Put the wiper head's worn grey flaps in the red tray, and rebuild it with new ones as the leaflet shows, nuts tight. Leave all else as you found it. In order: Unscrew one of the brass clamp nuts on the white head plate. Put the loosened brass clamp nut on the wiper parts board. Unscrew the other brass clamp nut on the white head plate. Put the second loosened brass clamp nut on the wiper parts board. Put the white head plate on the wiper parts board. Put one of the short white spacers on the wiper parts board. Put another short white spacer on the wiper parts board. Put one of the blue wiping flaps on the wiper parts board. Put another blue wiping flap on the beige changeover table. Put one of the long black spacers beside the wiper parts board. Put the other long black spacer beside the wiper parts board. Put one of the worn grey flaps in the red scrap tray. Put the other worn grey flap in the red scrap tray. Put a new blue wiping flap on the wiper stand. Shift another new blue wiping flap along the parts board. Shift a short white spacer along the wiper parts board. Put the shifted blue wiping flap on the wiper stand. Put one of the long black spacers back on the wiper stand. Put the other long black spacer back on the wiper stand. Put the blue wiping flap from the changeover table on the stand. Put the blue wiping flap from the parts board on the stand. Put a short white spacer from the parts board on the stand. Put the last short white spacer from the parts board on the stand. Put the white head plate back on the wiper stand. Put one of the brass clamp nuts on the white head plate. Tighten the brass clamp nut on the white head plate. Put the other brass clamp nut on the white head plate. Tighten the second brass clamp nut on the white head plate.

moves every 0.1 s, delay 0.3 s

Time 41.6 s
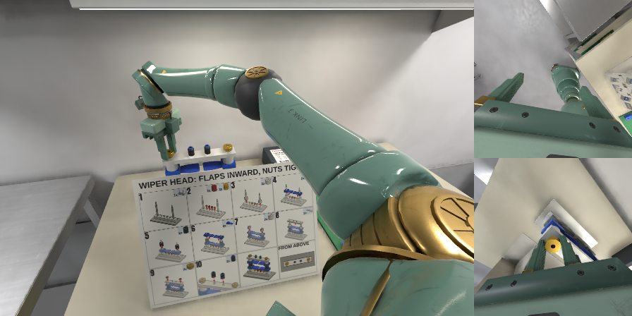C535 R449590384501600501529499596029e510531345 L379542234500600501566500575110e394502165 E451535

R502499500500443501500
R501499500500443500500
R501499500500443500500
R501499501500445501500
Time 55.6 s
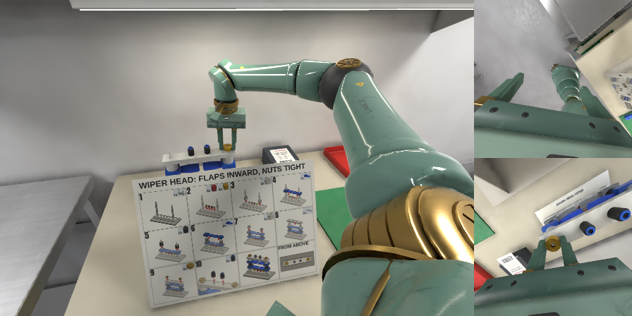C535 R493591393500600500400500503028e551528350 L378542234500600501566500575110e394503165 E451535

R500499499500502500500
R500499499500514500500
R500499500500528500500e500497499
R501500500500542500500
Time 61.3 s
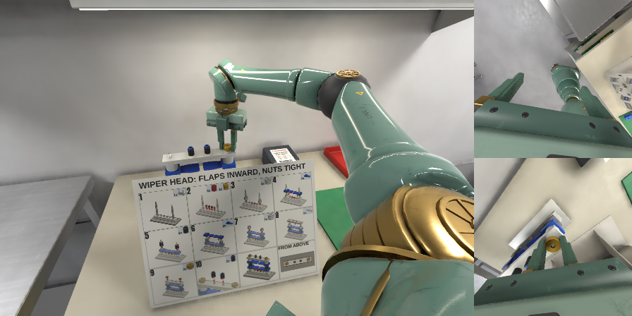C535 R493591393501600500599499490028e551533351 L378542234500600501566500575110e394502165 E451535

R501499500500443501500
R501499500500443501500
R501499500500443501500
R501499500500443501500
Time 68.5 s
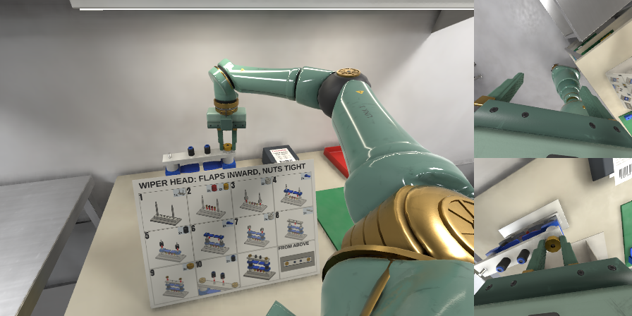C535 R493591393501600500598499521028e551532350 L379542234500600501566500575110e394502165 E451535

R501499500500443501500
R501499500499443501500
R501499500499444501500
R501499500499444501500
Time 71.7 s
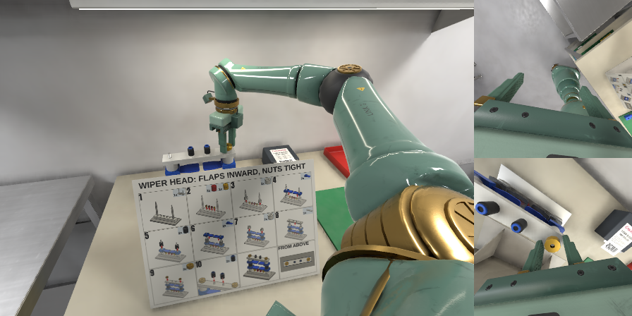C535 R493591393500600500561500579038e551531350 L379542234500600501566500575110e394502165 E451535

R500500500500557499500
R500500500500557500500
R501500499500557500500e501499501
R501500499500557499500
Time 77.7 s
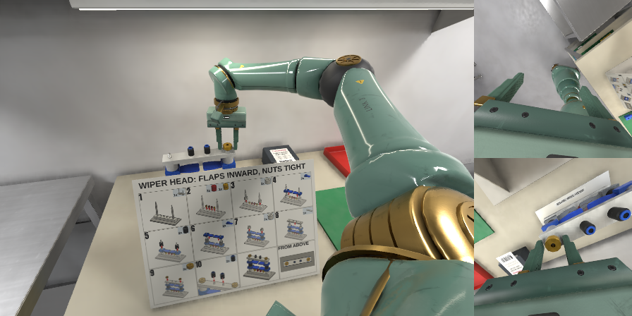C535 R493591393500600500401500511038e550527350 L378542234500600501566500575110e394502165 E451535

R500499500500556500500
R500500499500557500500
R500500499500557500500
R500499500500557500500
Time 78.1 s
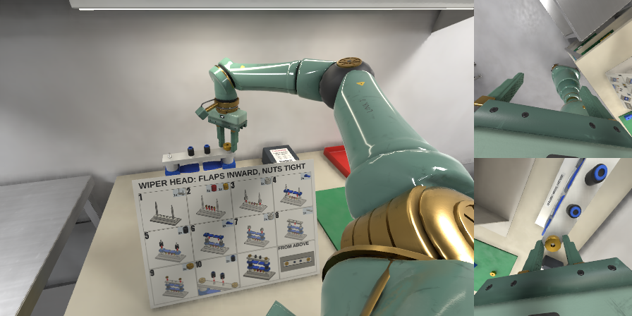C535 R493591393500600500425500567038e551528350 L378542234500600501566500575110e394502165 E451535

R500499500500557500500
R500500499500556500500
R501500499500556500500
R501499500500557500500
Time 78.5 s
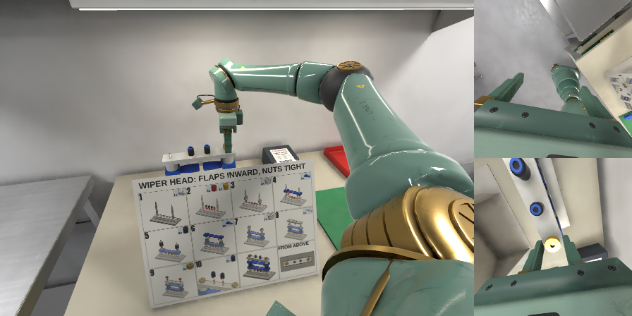C535 R493590393500600500513500599038e551530350 L378542234500600501566500575110e394502165 E451535

R500499500500557500500
R500500500499557499500e499501499
R500500499499556500500
R500499499500557500500
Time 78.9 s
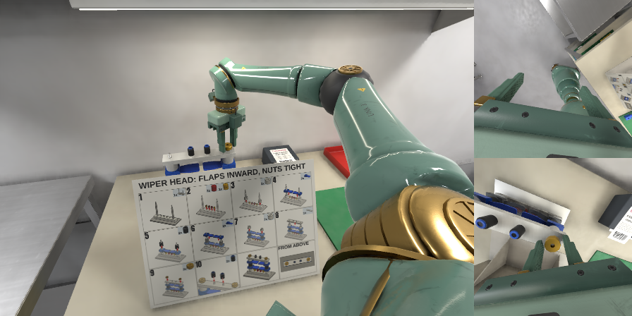C535 R493590393500600500577500564038e552531350 L378542234500600501566500575110e394502165 E451535

R501500500500557499500
R501500500500557499500
R500499500500557500500
R500500500500556500500
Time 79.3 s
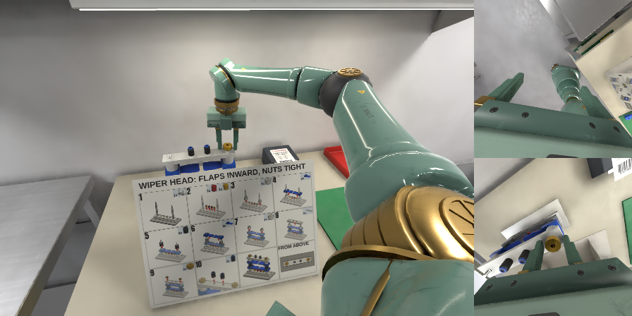C535 R493591393500600500596500473038e551533350 L378542234500600501566500575110e393503165 E451535

R500500499500556500500e499500501
R500500499500557499500
R500499500500557500500
R500499500499556500500
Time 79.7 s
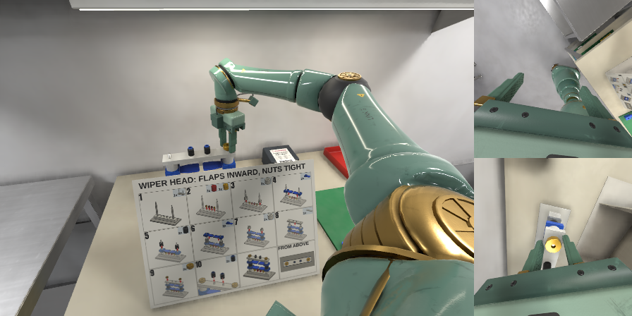C535 R493591393500600500553500415038e552534351 L378542234500600501566500575110e393503165 E451535

R501500499499556500500
R501500499500555500500
R500499500500547500500
R500499500500537500500
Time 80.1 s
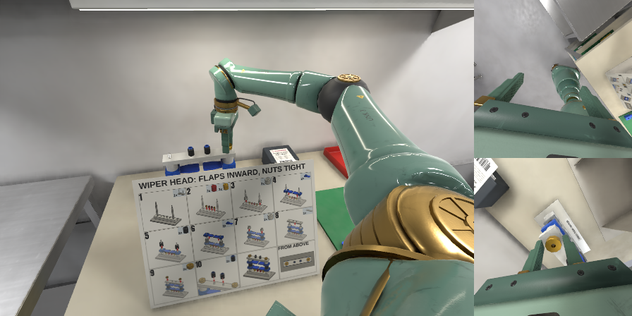C535 R493591393500600500470500405038e552535351 L378542234500600501566500575110e393503165 E451535

R500500500500520500500
R500500499500507500500
hold
hold
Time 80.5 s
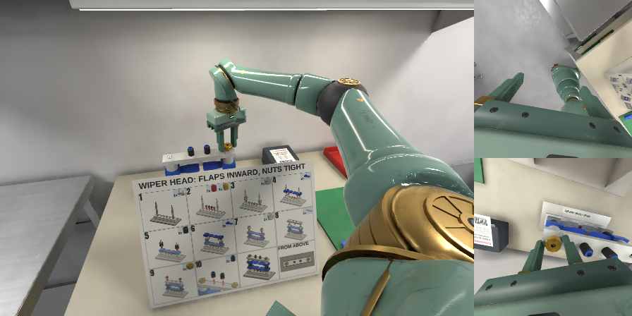C535 R493591393500600500419500441038e552537351 L378542234500600501566500575110e394503165 E451535

R501499500500499500462
hold
hold
hold
R501500500500498500500
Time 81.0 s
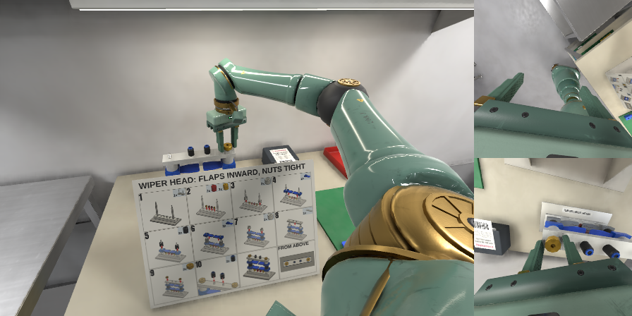C535 R493591393500600500418500443038e552537351 L378542234500600501566500575110e394503165 E451535

R501500500500486500500
R501500500500471500500
R501500500500457500500
R501500500500448500500
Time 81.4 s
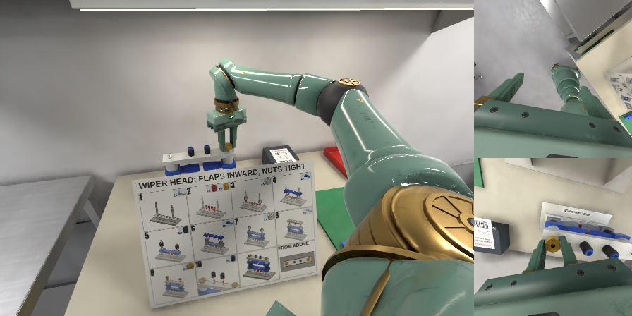C535 R493591393500600500420500440028e552537351 L378542234500600501566500575110e394503165 E451535

R501500500500444500500
R501500500500444500500e499493500
R501500500500444501500
R501500500500443501500
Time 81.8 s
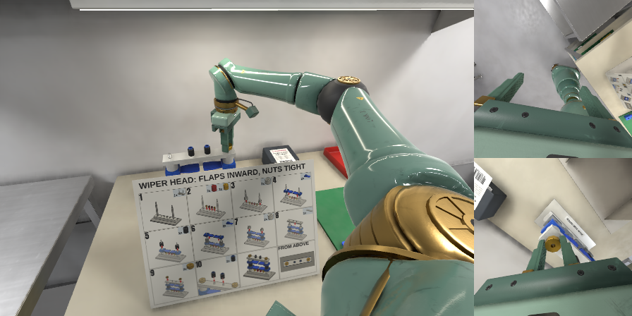C535 R493591393500600500475500403028e552536351 L378542234500600501566500575110e394503165 E451535

R501500500500443500500
R501500500500443501500
R501500500500443501500
R501500500500443501500
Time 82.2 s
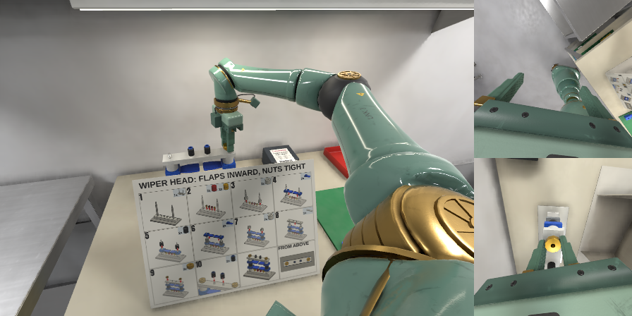C535 R493591393500600500557500418028e552534351 L378542234500600501566500575110e394503165 E451535

R501500500501443501500
R501500500501444501500
R501500500500443501500
R501500500500443501500e499495499
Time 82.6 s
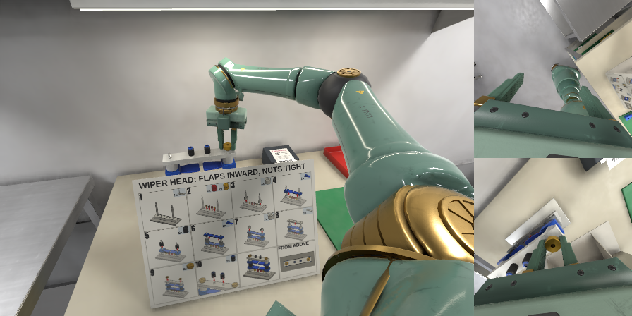C535 R493591393500600500599499489028e551533351 L378542234500600501566500575110e394503165 E451535

R501500500500443501500
R501500500500444501500
R501500500500444501500
R500500500500443501500
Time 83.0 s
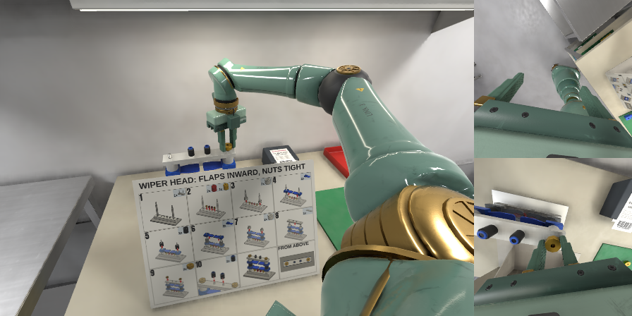C535 R493591393501600500565499576028e551531350 L378542234500600501566500575110e394503165 E451535

R500500500500443501500
R501500500499443501500
R501500500499443501500
R501500500500444501500
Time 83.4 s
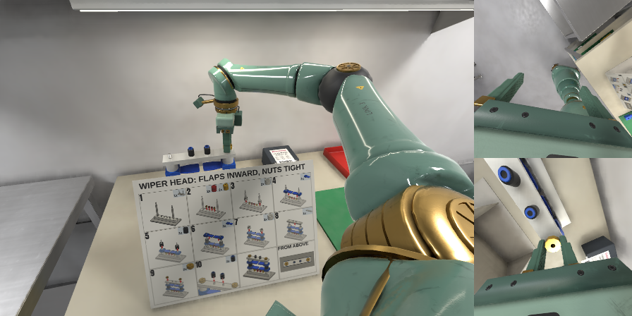C535 R493591393501600501497500600028e551530350 L378542234500600501566500575110e393503165 E451535

R500500500500443500500
R500500500500445500500
R500500500500453500500e497493499
R501499500500464500500
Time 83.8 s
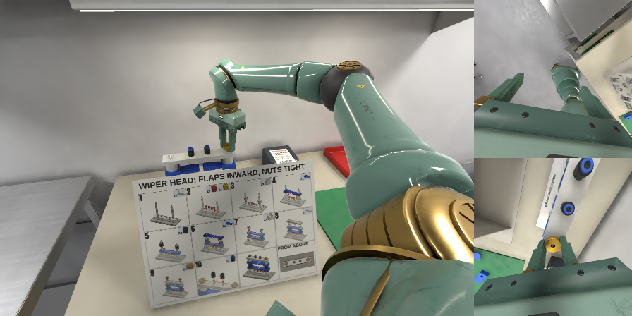C535 R493591393500600500416500554028e551529350 L378542234500600501566500575110e393503165 E451535

R501498500500479500500
R500496500
hold
hold
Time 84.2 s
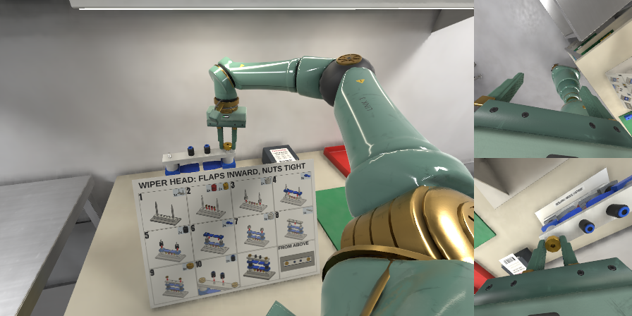C535 R494590393500600500400500504028e551527350 L379542234500600501566500575110e394502165 E451535

hold
hold
Re502507501
Re503513502
Re504516502
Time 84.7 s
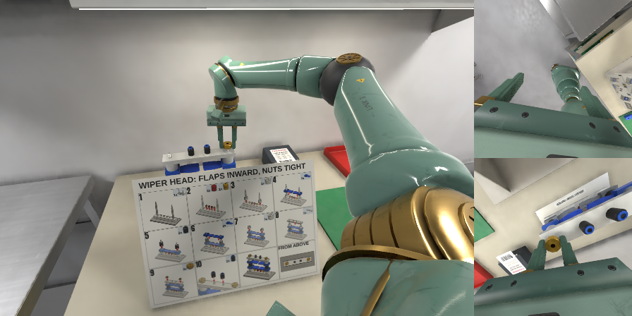C535 R493589393500600500400500502028e550526350 L379542234500600501566500575110e394502165 E451535

Re503516502 Le500500500
Re501516501
Re500514501
Re500516501
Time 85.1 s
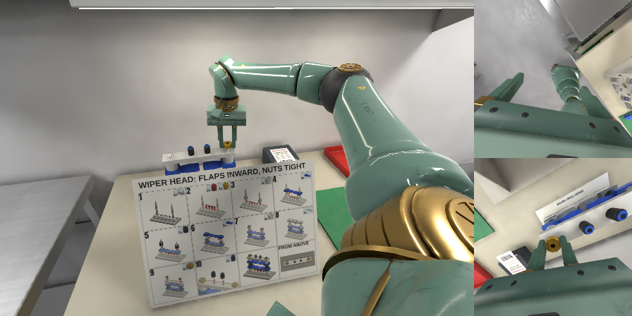C535 R493589393500600500400500502028e551532350 L379541234500600501566500575110e394502164 E451535

Re501514500
hold
hold
hold
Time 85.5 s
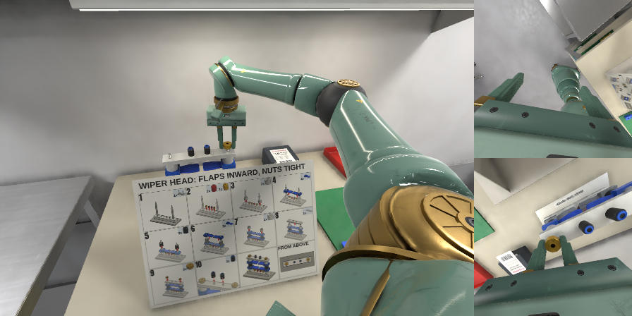C535 R493589393500600500400500502028e551538351 L378542234500600501566500575110e393502165 E451535

R502489499500501500500
R505481499500505500500
R515486499500516500500
R526496498500529500500
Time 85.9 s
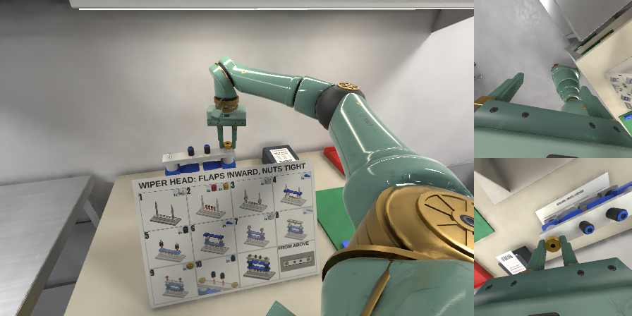C535 R493589393500600500400500502028e552539351 L379542234500600501566500575110e394502165 E451535

R536506497500541500500
R542513497499548500500
R545518497499551500500
R546521496500553500500
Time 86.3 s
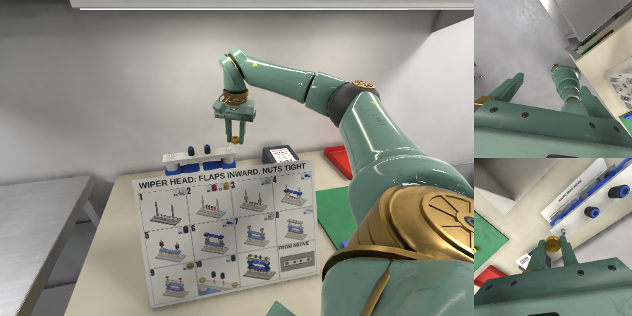C535 R504585392500600500409500542028e561539349 L379542234500600501566500575110e394502165 E451535

R546523496500553499500
R545524496499553500500
R545525496499553500500
R545526497500553500500
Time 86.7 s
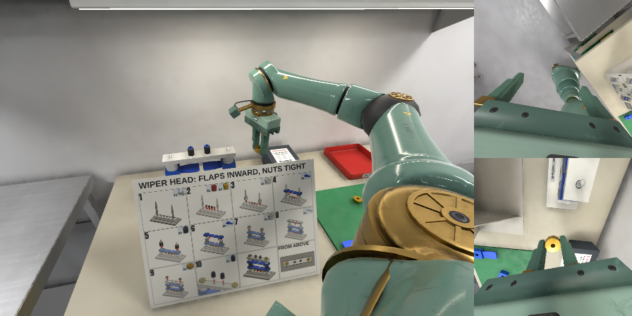C535 R521593391500600500457500590028e573542344 L379542234500600501566500575110e394502165 E451535

R545526497500553500500
R545526496500553500500
R546526496500553499500
R546527497500553499500
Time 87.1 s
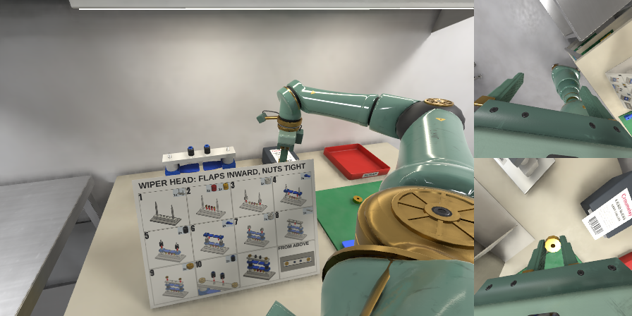C535 R541605390500600500535500594028e586542336 L379542234500600501566500575110e394502165 E451535

R543526497500550500500e513500486
R540523497500546500500e511502489
R531517498500536500500
R521511498500524499500
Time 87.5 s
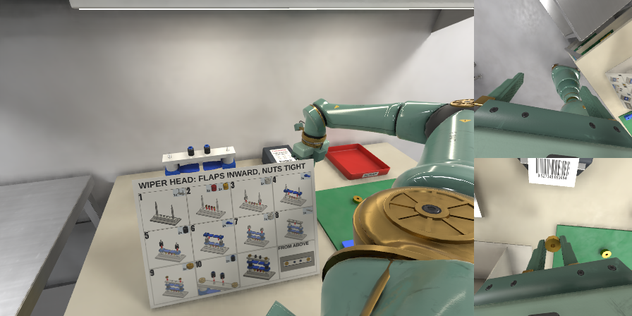C535 R563618388500600500594500533028e596540328 L379542234500600501566500575110e394502165 E451535

R510505498500512499500
R503501499500504500500
hold
hold
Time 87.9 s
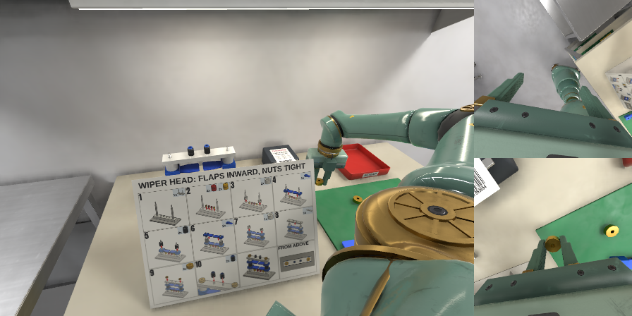C535 R572624387500600500600500494028e598540326 L379542234500600501566500575110e394502165 E451535

hold
R499509500
R499519500
R500525500
R500526500
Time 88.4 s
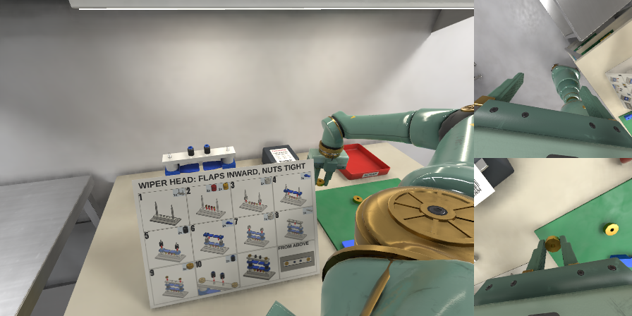C535 R573624387500600500600500493028e598540326 L379542234500600501566500575110e394502165 E451535

R501521499
R500514499
R500507500
hold
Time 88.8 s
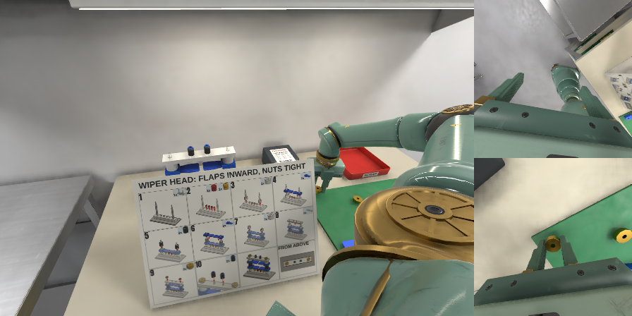C535 R572634387500600499600500494028e594542329 L379542234500600501566500575110e394502165 E451535

R500502499500500500500
hold
hold
R500502499500500500516
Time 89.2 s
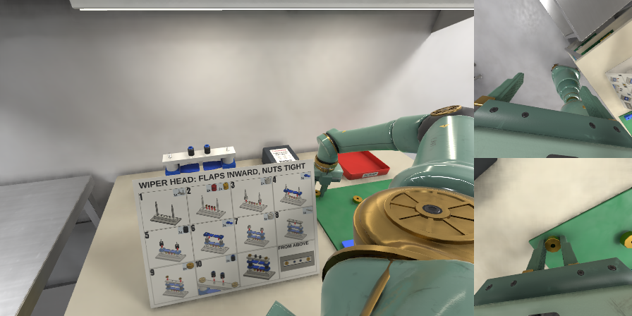C535 R572637387500600500600500494028e593543331 L379542234500600501566500575110e394502165 E451535

hold
R500501500
hold
hold
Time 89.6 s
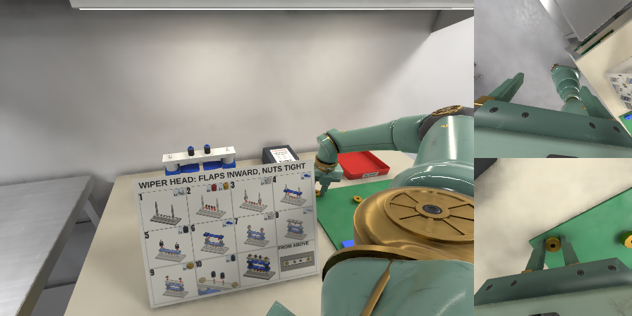C535 R572637387500600500600500493044e593543330 L379542234500600501566500575110e394502165 E451535

hold
R498488500500499500500
R494476500501497500500
R482467501503490500500
R468462501505483501500
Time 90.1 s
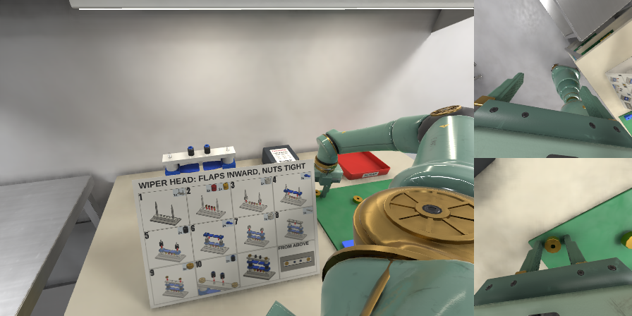C535 R572637387500600500600500494044e593543330 L379542234500600501566500575110e394502165 E451535

R458460502506477501500
R452460502507474501504e500501501
R448462503507473502500
R446463503507472503505
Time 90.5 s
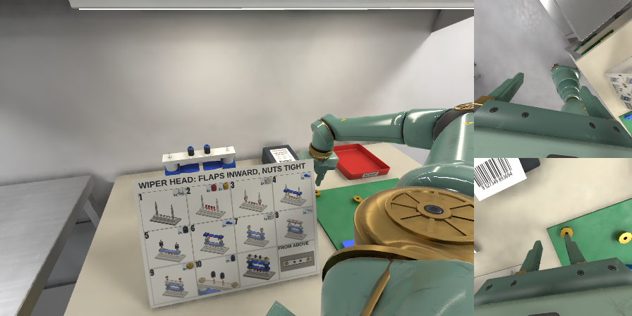C535 R560620388499600507599500517044e596540327 L379542234500600501566500575110e394502165 E451535

R445465502507471504500
R444467501506471505505
R443469501506470506500
R441470501506470507500
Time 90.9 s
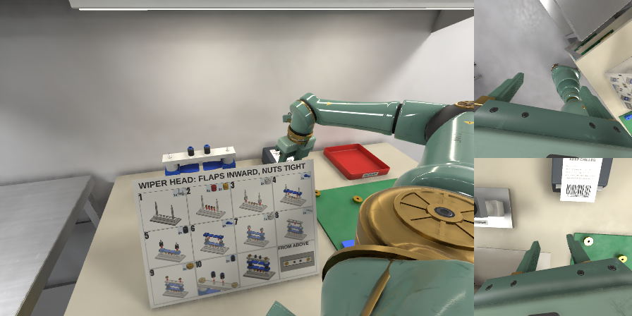C535 R540606389492599515586499551053e594540329 L378542234500600501566500575110e393502165 E451535

R440471500505470508500
R440474499504469509500
R439476499503468509500
R438479498502468509505
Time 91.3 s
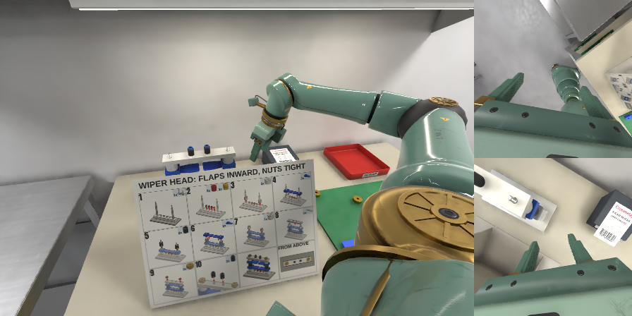C535 R511591390474595515550500587058e583541338 L379542234500600501566500575110e393502165 E451535

R439485497501469510500e457499519
R444491497501471510500
R457497498501477508497
R471503498500485505500
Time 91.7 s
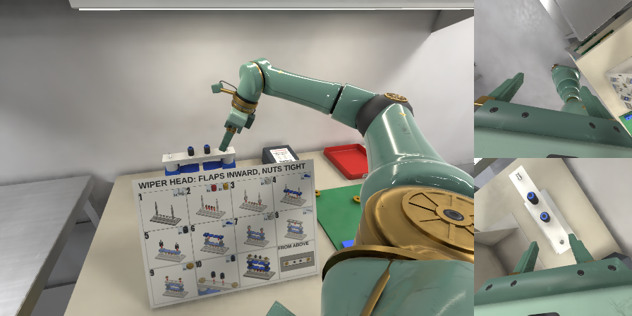C535 R487583389459591503510501600063e571542345 L379542234500600501566500575110e394502165 E451535

R486503499500493503500
R497501500500498501500
hold
hold
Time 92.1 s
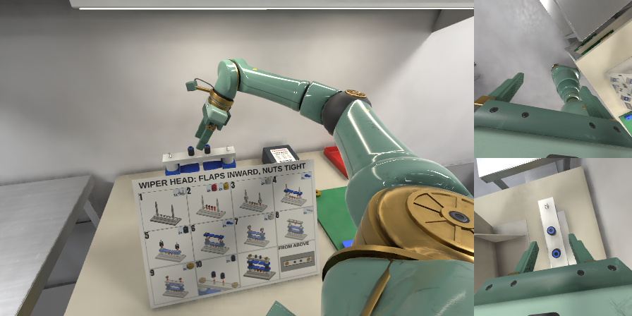C535 R471583388451587490480500598060e555542350 L379542234500600501566500575110e394502165 E451535

hold
R501512500
R501524499
R501526499
R501521500
